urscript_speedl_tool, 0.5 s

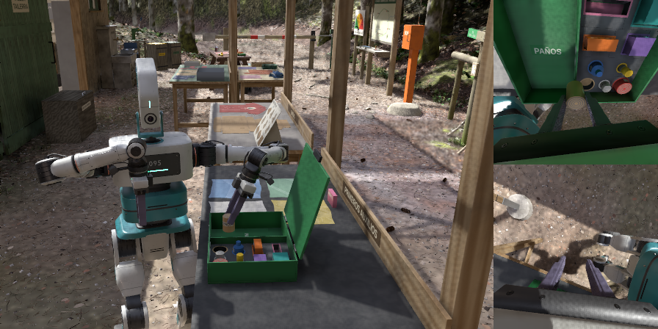R -367 706 1447, -1 100 0, -33 0 94, 51. L -62 762 1571, -41 91 -10, 24 0 -97, 46. Base. Camera 903, 0 33 94, 100 -1 0

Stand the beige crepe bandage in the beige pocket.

speedl(in_tool([0.000, 0.000, 0.000, 0.00, 0.00, 0.00]), a=5) # right
rq_move(153) # right
speedl(in_tool([-0.043, 0.071, 0.087, 0.09, 0.01, 0.17]), a=5) # left
rq_move(167) # left
set_base([0.000, 0.000, 0.000])
